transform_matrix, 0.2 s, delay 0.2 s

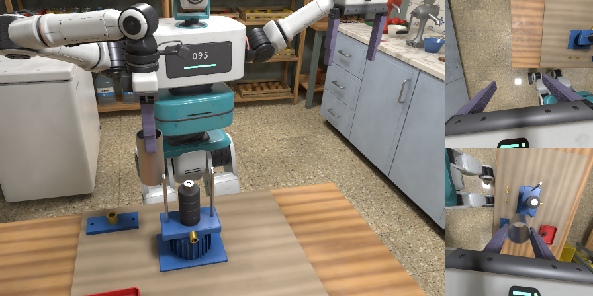R 424 -213 323, 0 0 -100, 99 -15 0, 59. L 380 347 448, 0 0 -100, 0 -100 0, 128. Base. Camera 1165 -334 732, -80 32 -50, 36 93 2
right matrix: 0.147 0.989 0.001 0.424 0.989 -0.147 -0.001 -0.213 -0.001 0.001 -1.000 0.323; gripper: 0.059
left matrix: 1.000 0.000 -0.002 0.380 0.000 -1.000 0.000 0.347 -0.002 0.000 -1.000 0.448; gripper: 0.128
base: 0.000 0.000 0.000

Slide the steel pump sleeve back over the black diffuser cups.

right matrix: 0.146 0.989 0.004 0.453 0.989 -0.146 0.001 -0.154 0.002 0.003 -1.000 0.377; gripper: 0.049
left matrix: 1.000 0.000 -0.001 0.380 0.000 -1.000 -0.001 0.347 -0.001 0.001 -1.000 0.448
